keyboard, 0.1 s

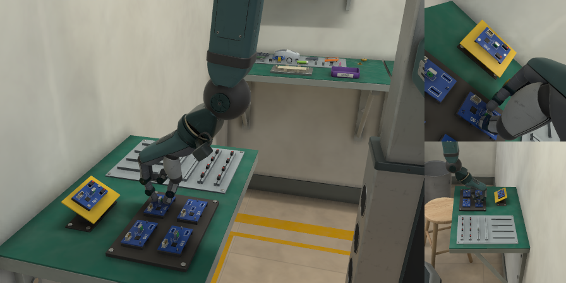R -96 399 639, -4 100 2, -94 -4 33, 2, tips 15 34 124, 16 59 125, 7 43 71. Base. Camera 427, 0 41 91, 100 0 0

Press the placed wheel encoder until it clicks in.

-
